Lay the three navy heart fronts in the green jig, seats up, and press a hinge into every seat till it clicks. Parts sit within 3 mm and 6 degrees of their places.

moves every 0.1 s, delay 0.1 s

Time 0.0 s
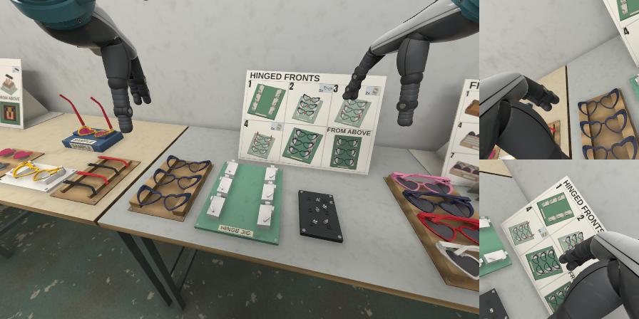C537 R557526325500600500480500598096t515488623i521606624m504606625e619516275 L458527322500600500520500402096t515512623i521394624m504394625e403503262

hold
B501504496
B504514485
B508528471
B512541459
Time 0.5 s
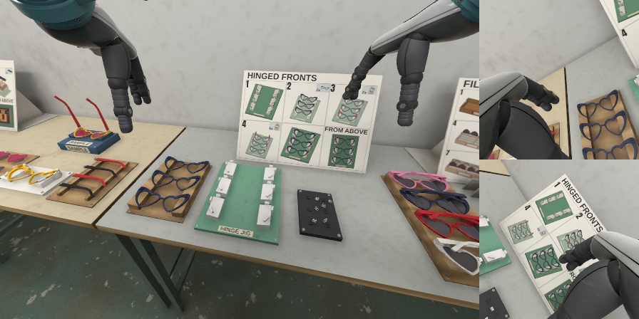C537 R557526325500600500480500598096t515488623i521606624m504606625e619516276 L458527322500600500520500402096t515512623i521394624m504394625e403503261

B515550450
B517555444
B518556442
B517553444
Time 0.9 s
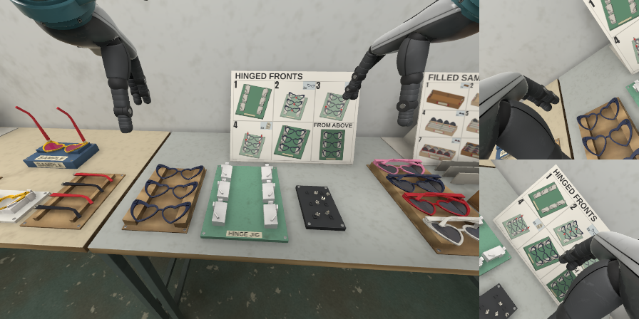C537 R557526325500600500480500598096t515488623i521606624m504606625e620516277 L458527322500600500520500402096t515512623i521394624m504394625e405503260

B515547451
B511537461
B507525474
B503511488
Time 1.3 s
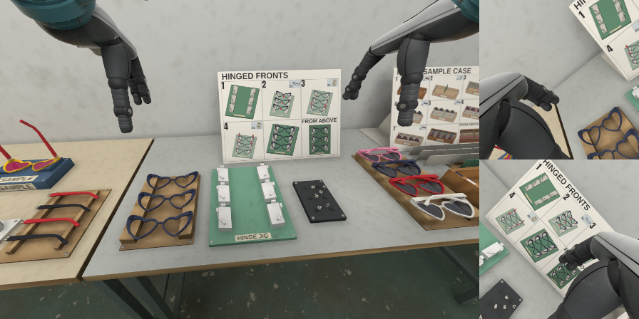C537 R557526325500600500480500598096t515488623i521606624m504606625e620516276 L458527322500600500520500402096t515512623i521394624m504394625e404503261

hold
hold
hold
hold
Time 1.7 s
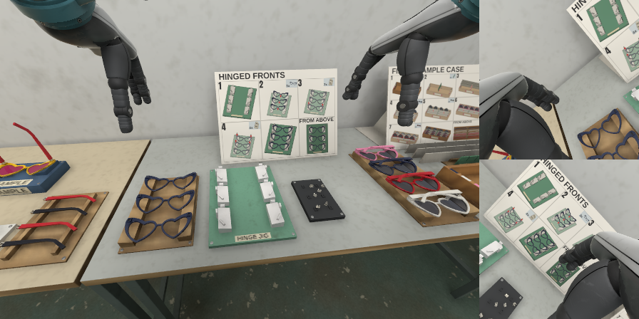C537 R557526325500600500480500598096t515488623i521606624m504606625e619516275 L458527322500600500520500402096t515512623i521394624m504394625e403503262

hold
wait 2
Ri499500500m500496500
Ri497500500m500476497
Ri496500500m501450480
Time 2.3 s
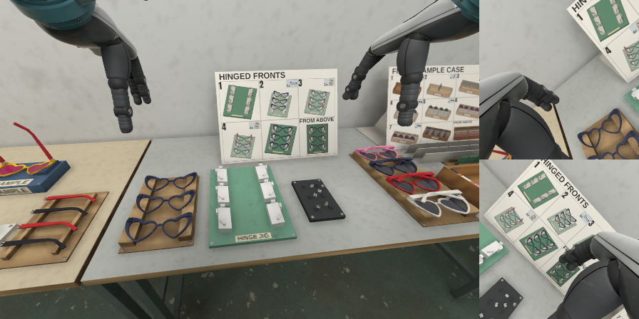C537 R557526325500600500480500598096t515488623i521606624m504605625e619516275 L458527322500600500520500402096t515512623i521394624m504394625e403503262

Ri495500500m502446456
Rm502467457
Rm501489475
Rm500497492
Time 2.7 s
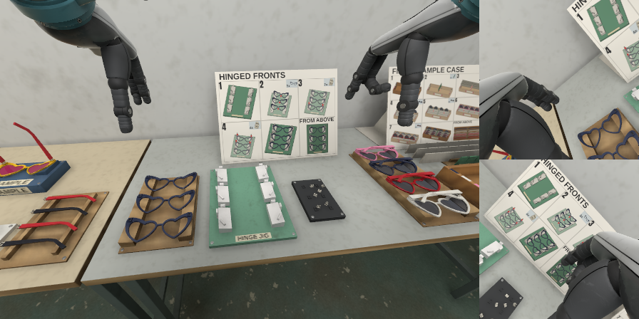C537 R557526325500600500480500598072t515488623i515605624m506545581e619516275 L458527322500600500520500402096t515512623i521394624m504394625e403503262

Rm500499495
hold
hold
hold
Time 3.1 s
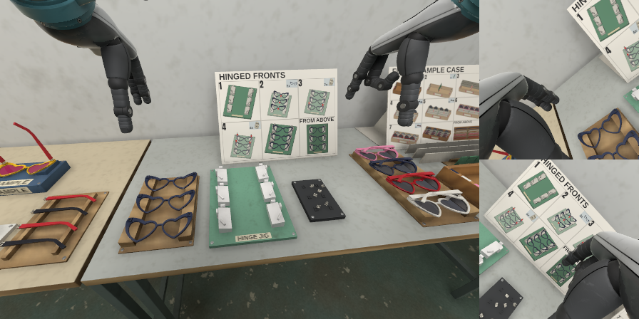C537 R557526325500600500480500598072t515488623i515605624m506544575e619516275 L458527322500600500520500402096t515512623i521394624m504394625e403503262

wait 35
R499506500500492500500t500503501i500492502 L499507498500502500500t500498501i500502501m500503500
R498513501500485500500t500508502i500486502 L499515497500505500500t500492501i500508501m500508500
R497520501500482500500t500511501i500484497 L498526495500506500500t500489501i500511501m500512500
R497523501500481500500t500512500i500489493 L497535492500505500500t500487500i500512500m500512500
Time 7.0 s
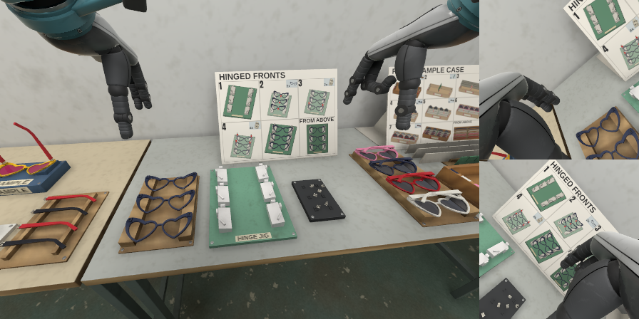C537 R557528325500600500470500595065t515491624i515597626m506544575e620518274 L458530321500600500517500401096t515509624i521398625m504397625e401505262

R497524501500481500500t500509498i500490486 L496544490500505500500t500488500i500511500m500512500
R497523502500481500500t500509493i501489486 L496551489500505500500t500488500i500511500m500512500e480523495
R496524502500482500500t500512485i501489490 L496555489499506500500t500486500i500512500m500512500
R496524501500482501500t500511485i501490496 L496555490499506500500t500487500i500511500m500512500
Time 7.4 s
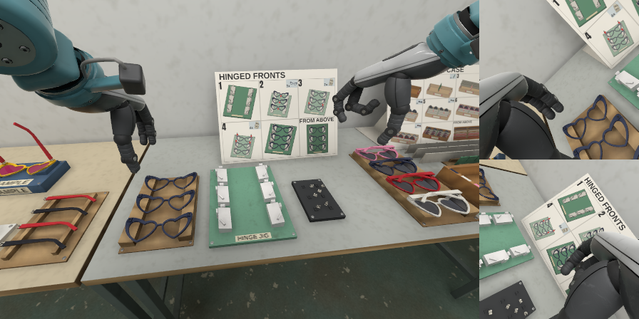C537 R555538325501600500445500583041t516505622i516579612m506544575e623524273 L456548317500600501509501400065t515493624i521414626m504413625e394514261

R497524501500481501500t500510489i501491499 L496555492500505500500t500489500i500512500m500512500
R498524501500481500500t501510495i501488500 L497554493500504500500t500491500i500512500m500512500
R498524501500482500500t502510498i501495500 L498548494t500491500i500506500m500505500e491523498
R497524501500482500500t502510499i501495500 L499541496t500498500i500506500m500505500e496517500
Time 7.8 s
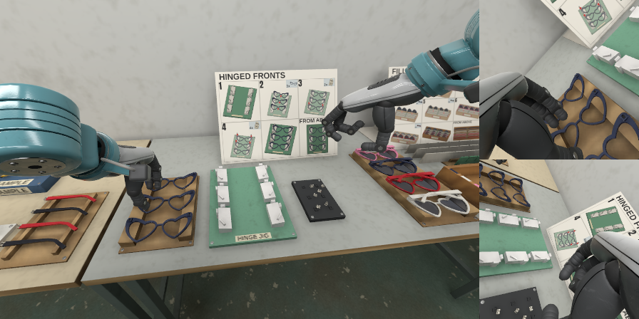C537 R554550326500600500422500562018t516521607i517565608m506544574e625530271 L455574313499600500501500400032t515477624i521431626m504430625e387529259

R497524501500482500500t501507500 L500530498t500497500i500503500m500503500
R498525501500482500500t500507500i500497500 L500520499t500498499i500503499m500502499
R498528501500484500500t500500499i501494498m500500499 L499510500t501488498i500508498m500504499
R498531501500486500500t500498500i500499500m500499500 Lt500499500i500501500m500501500
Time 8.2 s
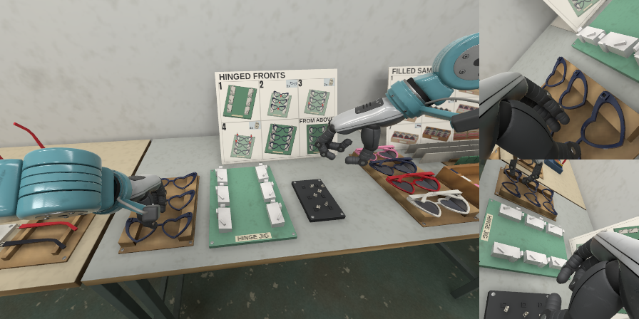C537 R553561327500600500408500540006t518531607i518561608m506544574e625534272 L455585312500600500501500400024t515473624i521435625m504434625e387533260

R498533501500492500500t500501500m500500501 Lt500495499i500504500m500502500
R498534501t500505498i500496498m500500499e502505498 L500500500t499504501i500496501m500499501
R499528500t500501500i500501500m500501500
R499519500t500501500 Lm500499500
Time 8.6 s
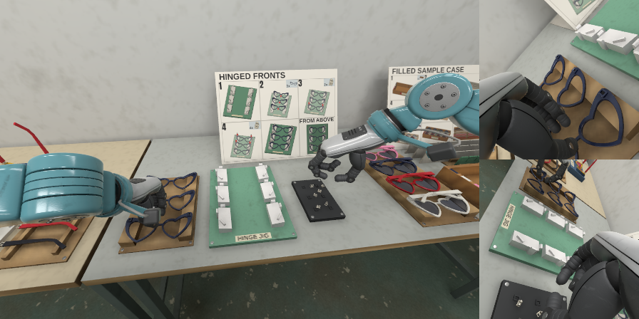C537 R552573327500600500405500531004t518532606i518559607m506543574e625536272 L454586312500600500501500400017t516469623i521438625m504435625e386533260

R500510500t500500501m500500501
hold
hold
R500500500
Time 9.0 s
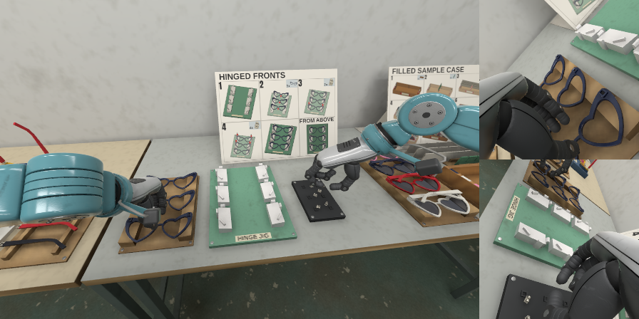C537 R552578327500600500405500531004t518533606i518561608m506544575e626537272 L454586312500600500501500400022t515472624i521434625m504434625e386533260

L500501500
L501505500
L502509500
L501511500
L500511500t500497500i500503500m500502500
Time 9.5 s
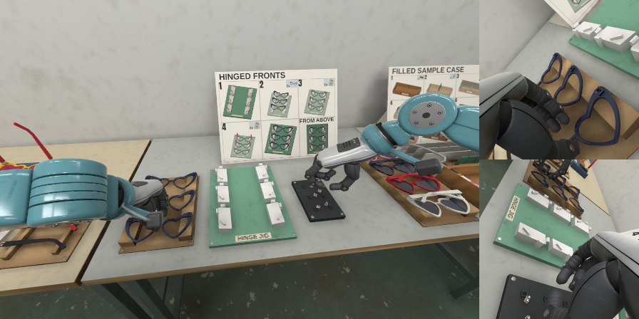C537 R552578327500600500405500531004t518533606i518561608m506544575e626537272 L455588312500600500501500400023t515472624i521434625m504434625e387534260

L500507500500500499500t500494500i500505500m500505500
L500503500i500505500
L500501500t500495500i500506500m500505500
Lt500496500i500506500m500505500
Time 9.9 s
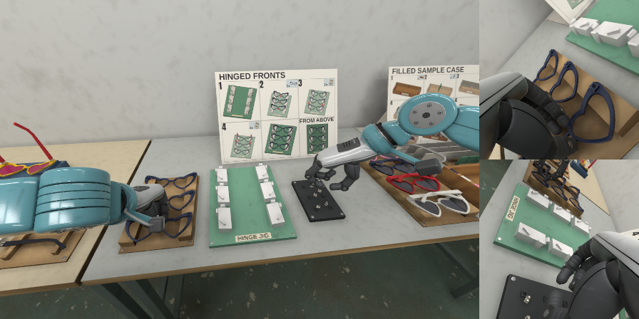C537 R552578327500600500405500531004t518533606i518561608m506544575e626537272 L455591312500600500501500400013t515467624i521439626m504439625e387536260

Lt500495500i500501500m500505500
Lt500494500m499500500
Lt500497499i500501499m500501499
L501498500t500494498i500507498m500503499
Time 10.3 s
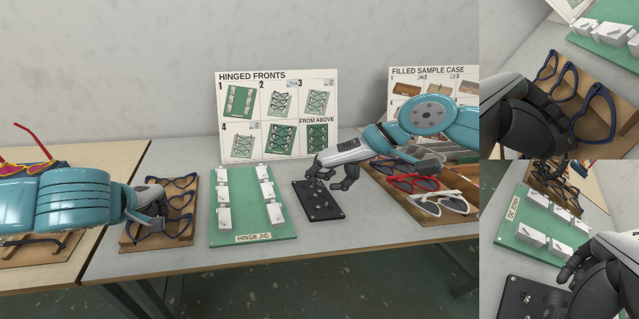C537 R552578327500600500405500531004t518533606i518561608m506544575e626537272 L455591312500600500501500400009t515465625i521440626m504441626e386537260

L503490501t501490496i500511497m501506498
L508481501t501486495i499511497m500506498
L524479503t501488496i499507498
L541482506t501490497i500504499m500505498e534485529
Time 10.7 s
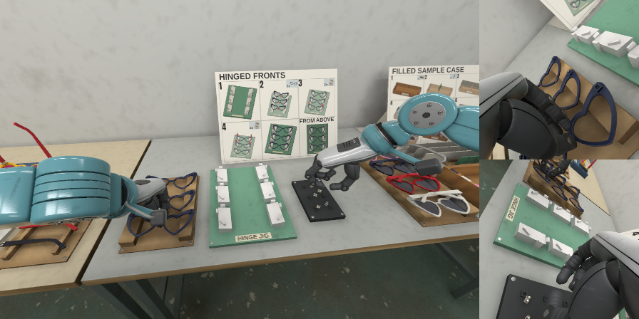C537 R552578327500600500405500531004t518533606i518561608m506544575e626537272 L460584313501600500501500400005t515464624i521445625m504442626e390533264

L553490508e544487534
L556496508e550493533
L556499507t500489497i499506498e552497529
L556501507t500488496m500506497e553499524
